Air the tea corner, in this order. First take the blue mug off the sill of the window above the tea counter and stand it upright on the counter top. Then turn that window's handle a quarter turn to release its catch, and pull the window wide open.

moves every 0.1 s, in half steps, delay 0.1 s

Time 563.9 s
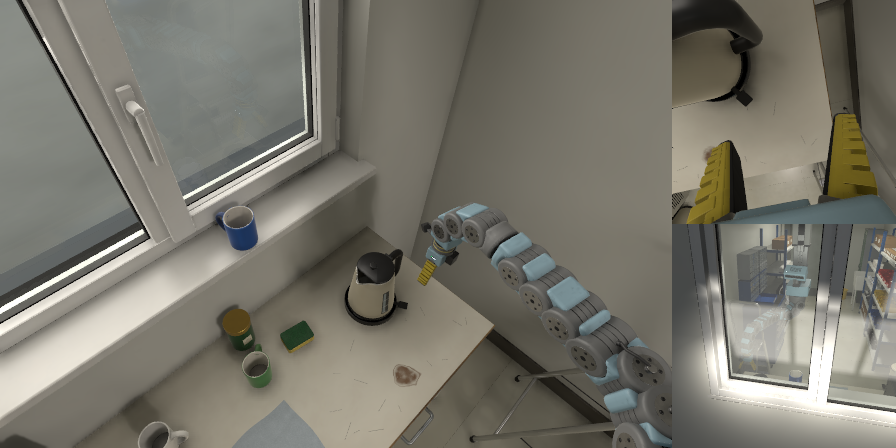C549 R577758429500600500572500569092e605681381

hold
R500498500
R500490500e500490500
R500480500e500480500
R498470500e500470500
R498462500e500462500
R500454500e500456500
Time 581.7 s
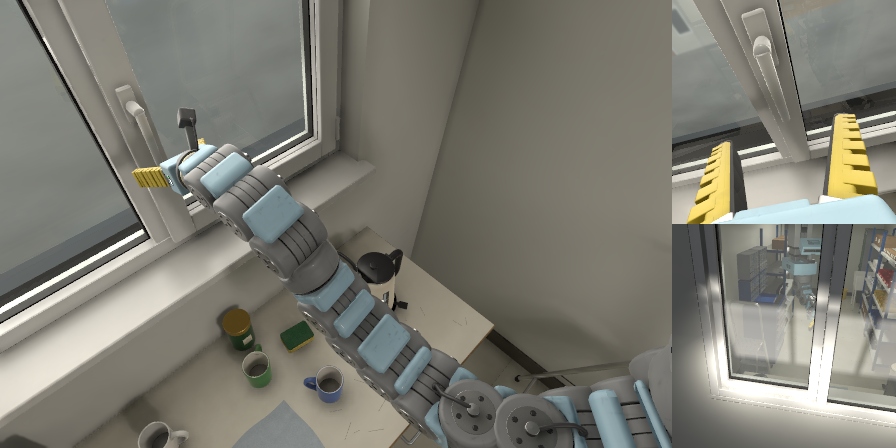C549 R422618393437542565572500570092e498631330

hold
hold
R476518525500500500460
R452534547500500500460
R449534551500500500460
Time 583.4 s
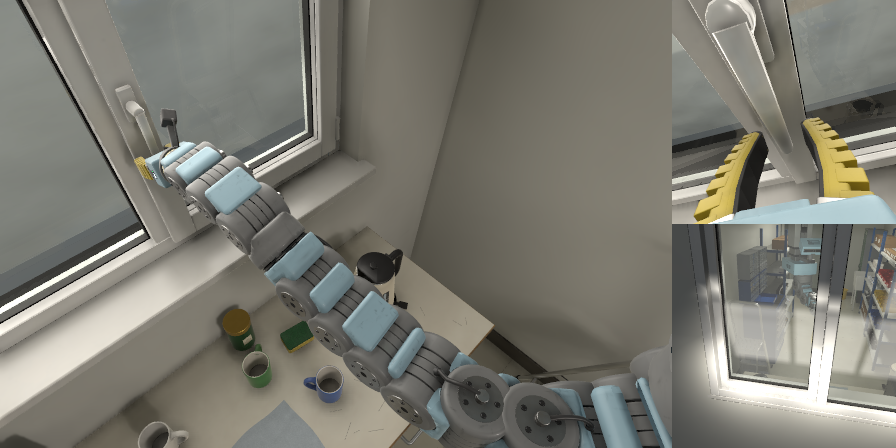C549 R408628408437542565572500570042e491623332

hold
hold
R500500500500500500460
R500500500500500500460
R500500500500500500460
hold
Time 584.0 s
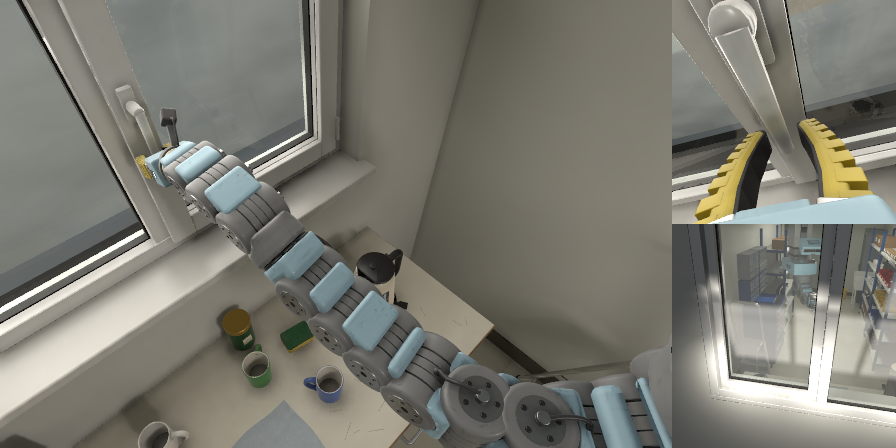C549 R408628408437542565572500570017e491622332

hold
hold
R503500509507500495500
R513500518517500484500
R524498528524500475500
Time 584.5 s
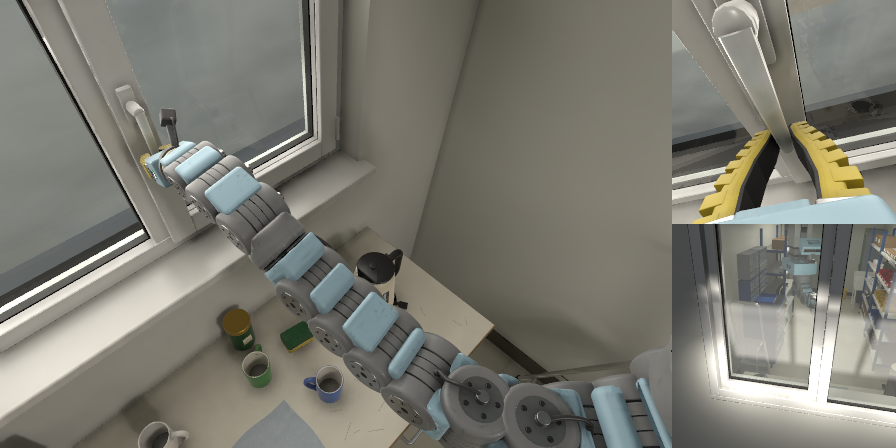C549 R409628407437542566572498570013e491623332

R533494536529502472500
R540492545529504470500
R541488547531504470500
R543482547531504470500
R541478547531506472500
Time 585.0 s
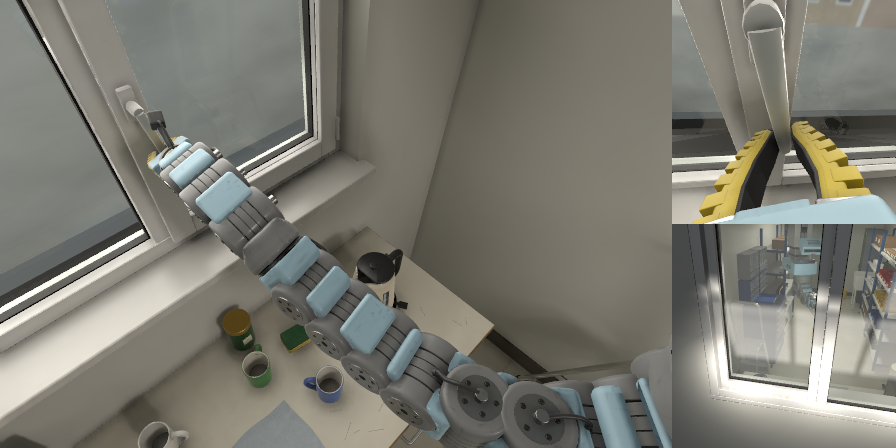C549 R413627411445541573566466567014e489623331

R539474547533506473500
R538470544533504473500
R536466542533504473500
R534462542533504473500
R533460538533504473500
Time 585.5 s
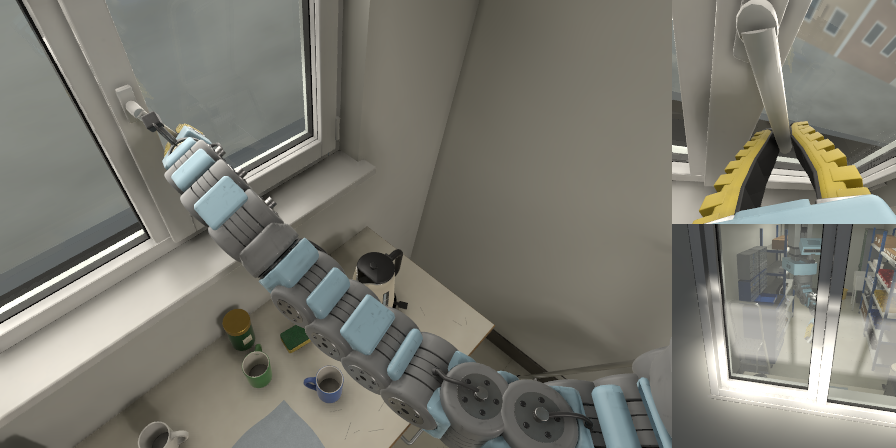C549 R420623418456533584551433553014e489624331

R529456535532504475500
R527454533532504475500
R526452530532502475500
R522448528532502475500
R520446525535502473500
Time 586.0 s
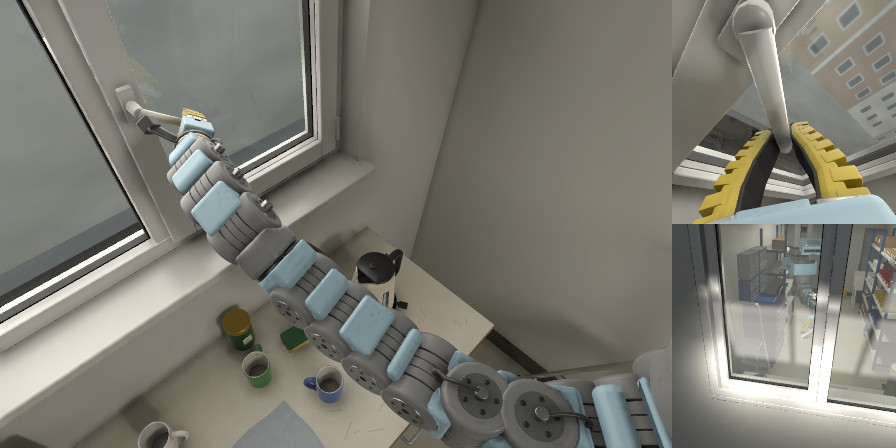C549 R424616422463522590532411534013e488624331

R517446523535502473500
R513444520532502475500
R511444518532502475500
R508442513532500475500
R504440511532500475500
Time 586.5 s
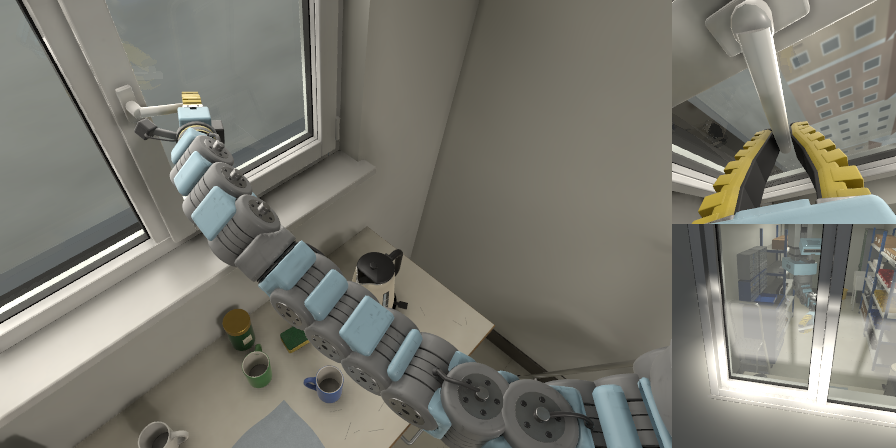C549 R427607425467507594507401510014e488625330

R503440509532500475500
R501448508
R501476506501500506500
R501490506494500515500
R499492506
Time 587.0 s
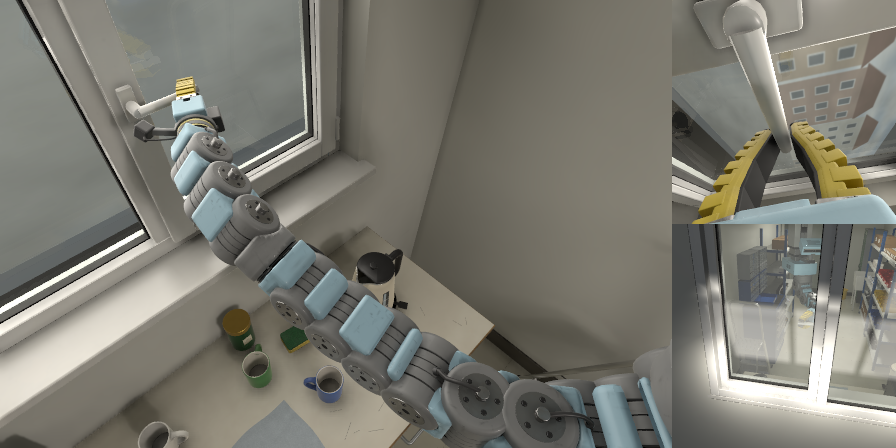C549 R428602425468500595496400499013e488624330

hold
hold
R504490503500498502500
R506488499500496502500
R511488496
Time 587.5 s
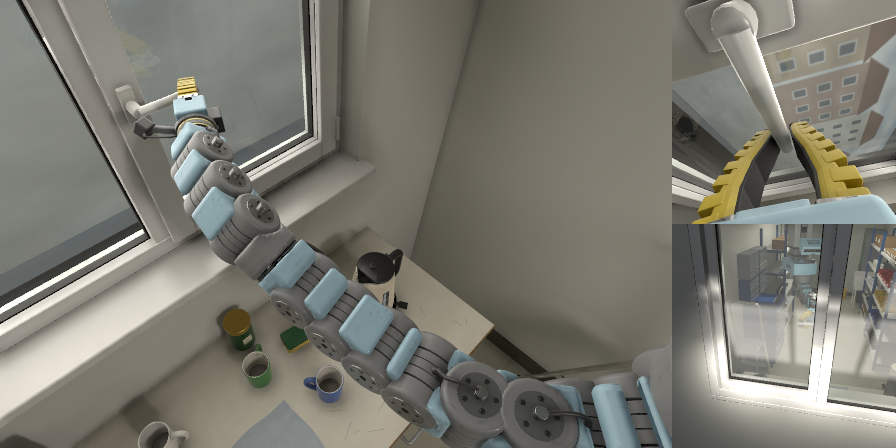C549 R428602425467501594499400501013e489625330

R515488492502496500500
R517490493502496500500
R520492491502494500500
R522492489502494500500
R526492488502494500500e527516498
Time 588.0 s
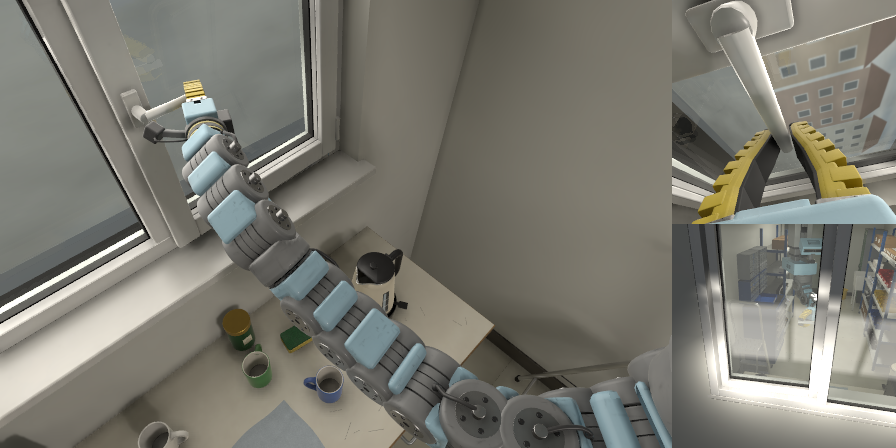C549 R431602422462500593500400500013e493630329

R528490486500492500500e536518506
R533490485500492500500e540524514
R534490487502492500500
R534490489502490502500
R538488488504488503500
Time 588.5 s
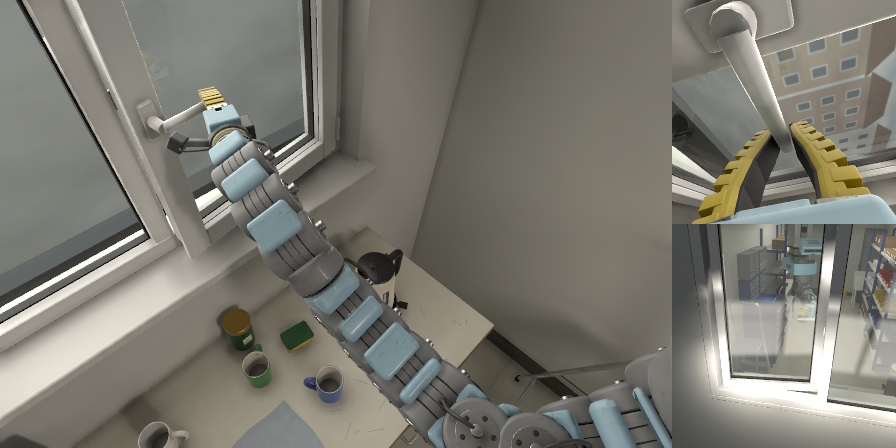C549 R440602416455501589499400501013e504638332

R541488486502488502500
R543488486502486502500
R545488487502486502500
R549488487502486502500
R551488488504484503500
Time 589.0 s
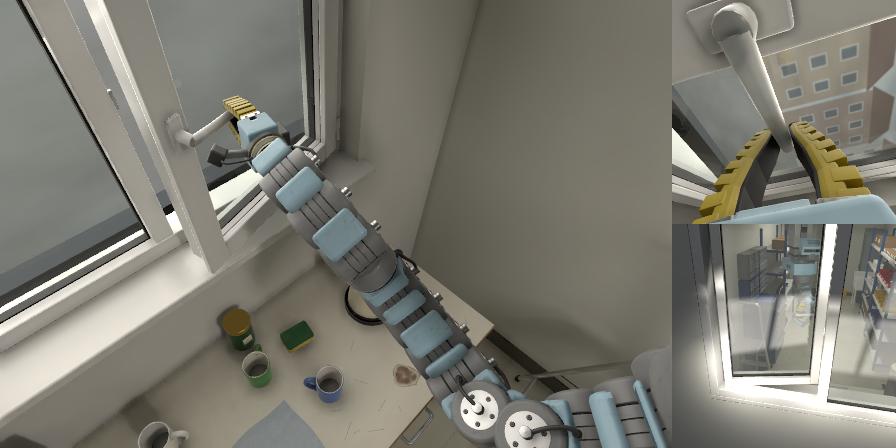C549 R453602409443501582499400501013e525645345

R556488489504482503500
R560488489502482502500
R562488490502482500500e597490552
R562488492502482500500
R564488494502482502500
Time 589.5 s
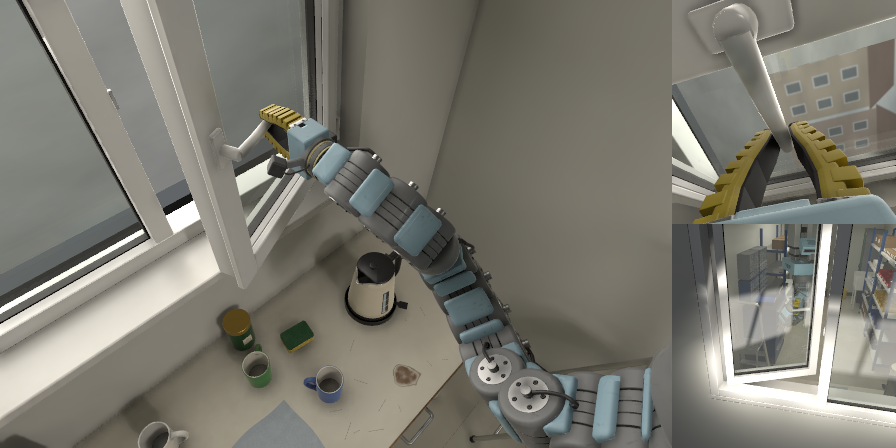C549 R470602402430501571499400501013e551645360

R567488496502482502500e610480537
R571488497502482502500
R577488500502480502500e626480526
R583490503502480502500
R586490507502480502500
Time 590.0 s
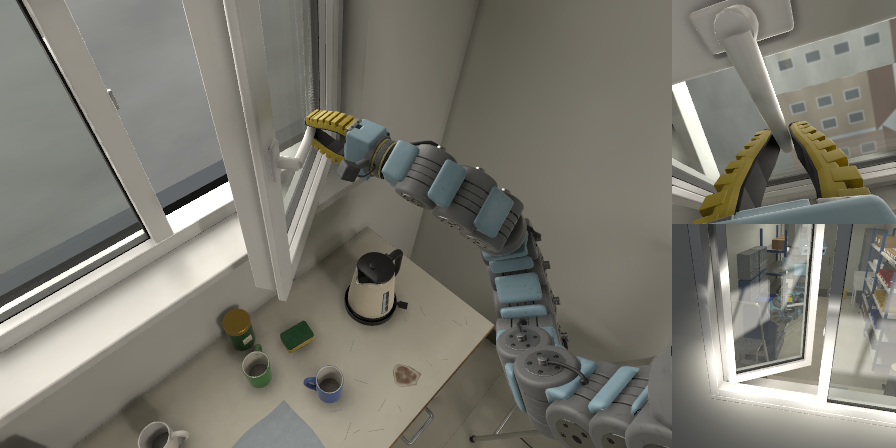C549 R490602399417501556499400500013e583642369

R585490511500480500500
R583490515500480500500
R580490519502482502500
R577490522501484504500
R573490524501484504500
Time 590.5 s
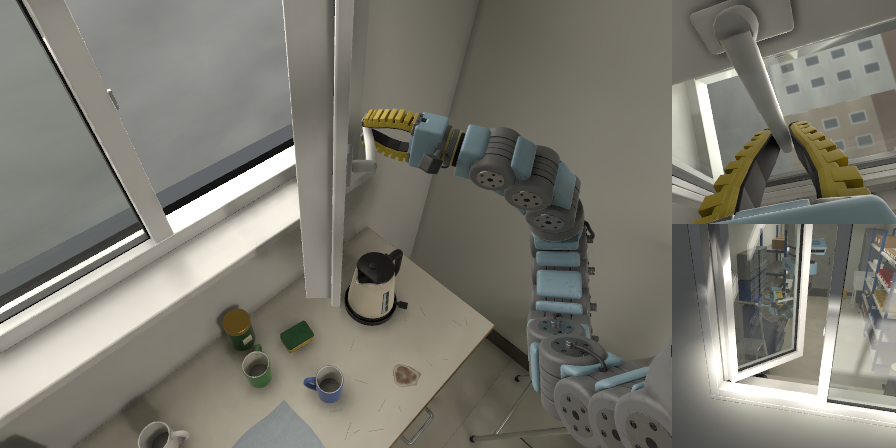C549 R513602399407502536499400500013e607647374

R567488525502484502500
R563488526500484502500
R558488527500486502500
R554488529502486502500
R550488528501486504500
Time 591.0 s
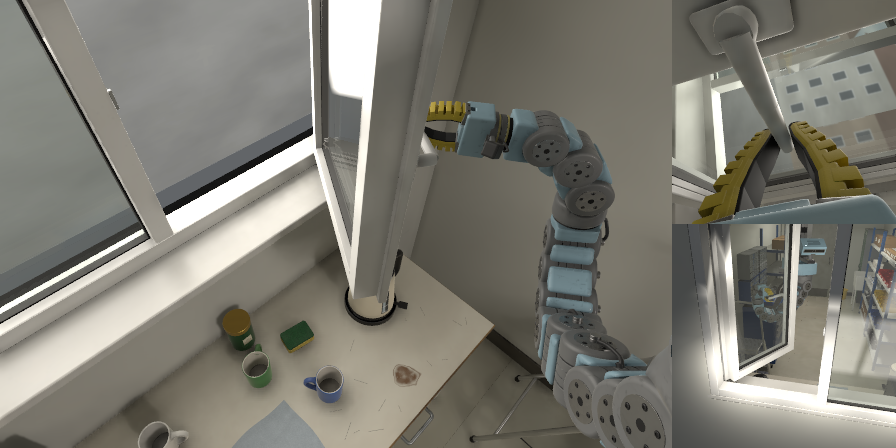C549 R533602404402502519498400501013e618653380

R548488530501488504500
R544488529500490502500
R540488529500490502500
R536488528502490502500
R532488527501492504500
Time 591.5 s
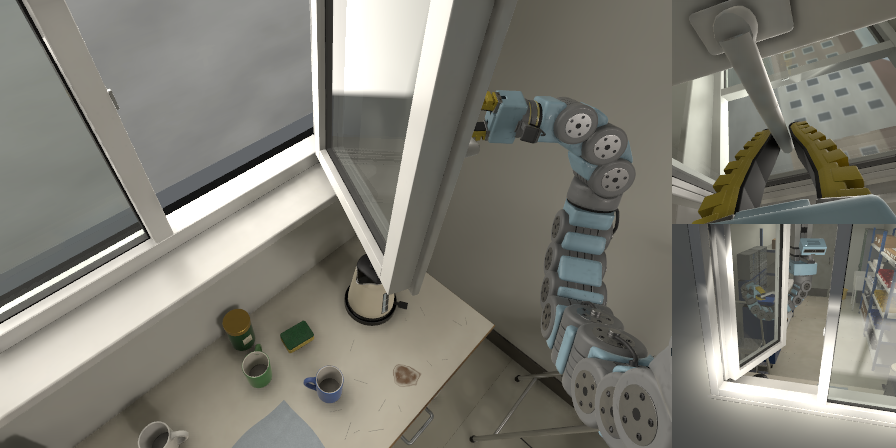C549 R548602410400501505499400500013e625652385

R528488527501494504500
R525488524500494502500
R523488524500494502500
R519488523502494502500
R517488521500496502500
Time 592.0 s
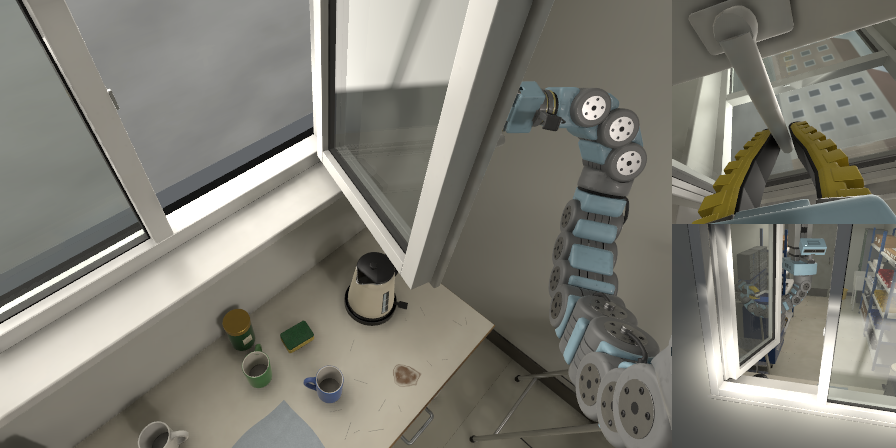C549 R558602415400501494499400500013e630649390

R513488520500498502500
R509488518502496502500
R508488515
R504488513502498502500
R500488510
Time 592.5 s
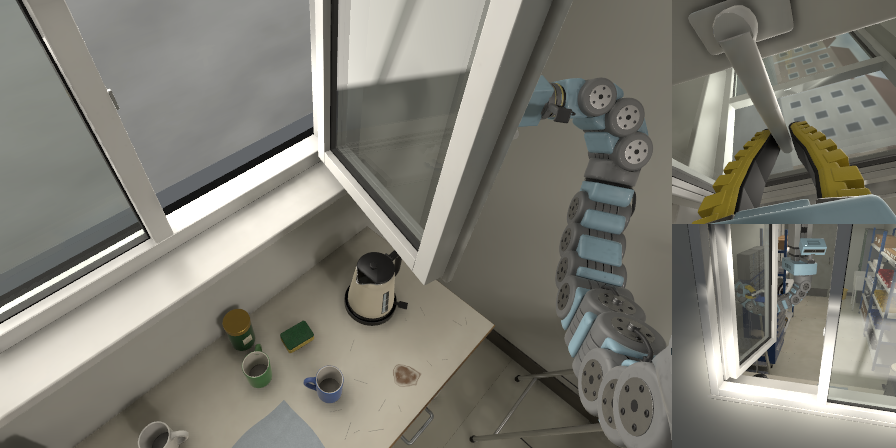C549 R562602418400501490499400500013e633646391

hold
hold
hold
R495494505500500502540
R495494505500500502540
R493494505500502502540
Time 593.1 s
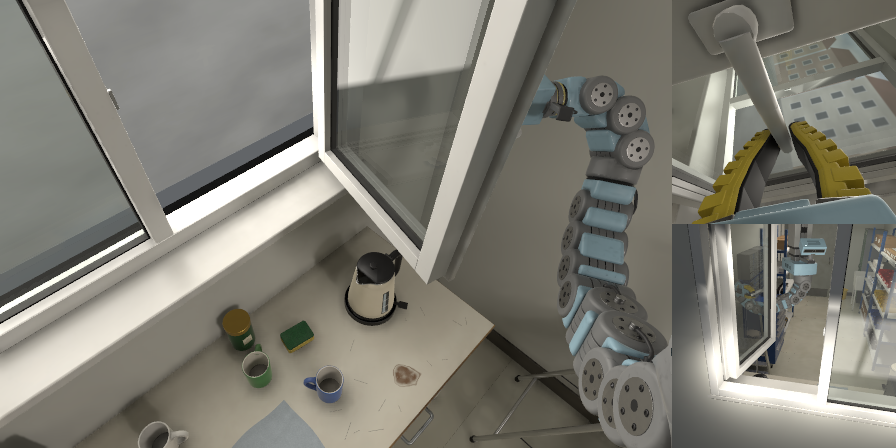C549 R563601419401501489499400500018e633646392

R498500502500500502530
hold
R500500500500500500500
R510500500500504500500
R534500501500508500500
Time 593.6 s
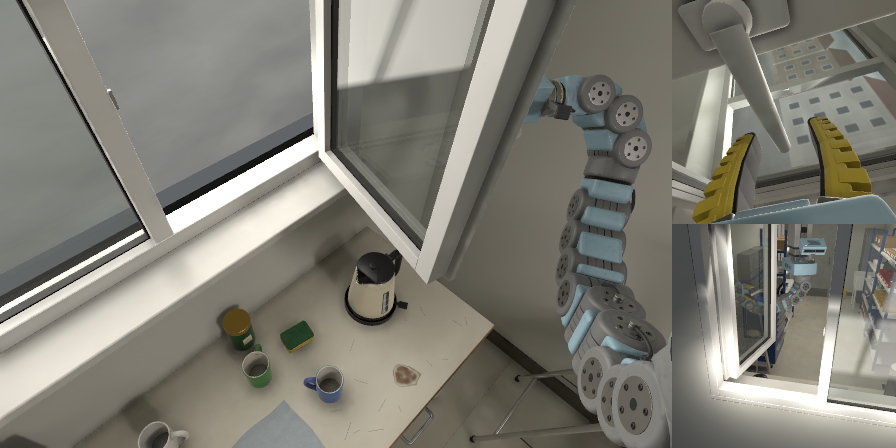C549 R562601420401500489500400500056e633646392

R559500501500510500500
R573498501500514500500
R579498502500516500500
R579500502500516500500
R572500503500514500500
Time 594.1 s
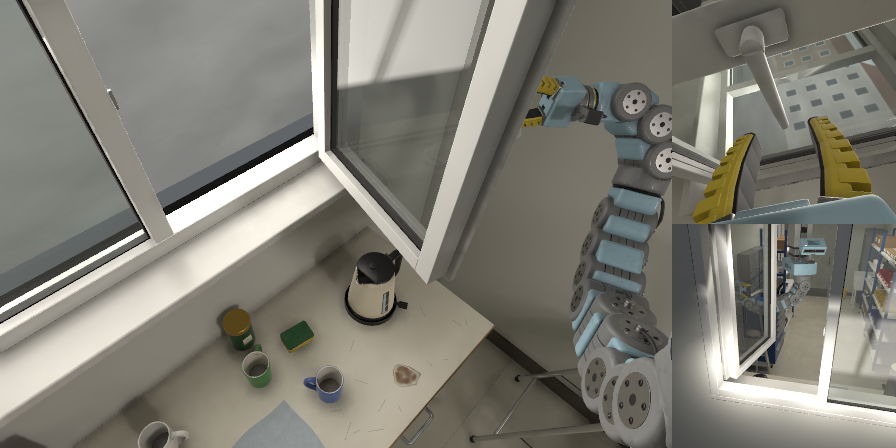C549 R578601420400500501500400500056e646647386

R562500502500512500500
R542498503500508500500
R518498501
hold
R500500500
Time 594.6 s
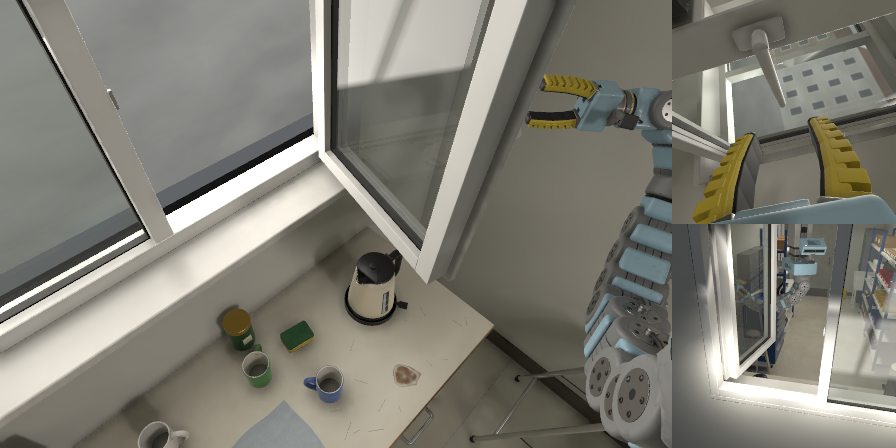C549 R592601420401500510500400500056e656647380

hold
hold
hold
hold
hold
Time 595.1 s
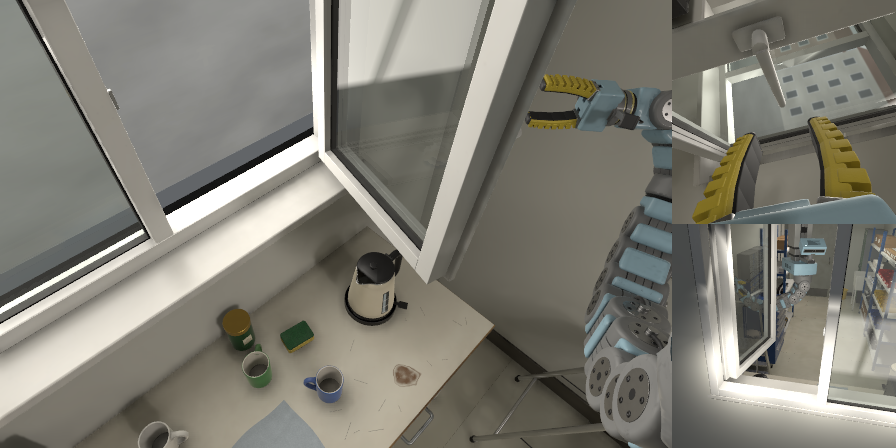C549 R592601420401500510500400500056e656647380

hold
hold
hold
hold
hold
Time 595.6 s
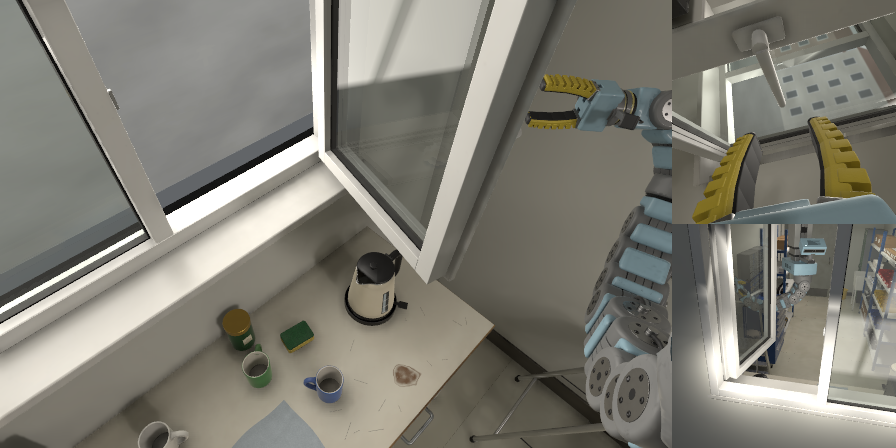C549 R592601420401500510500400500056e656647380

done
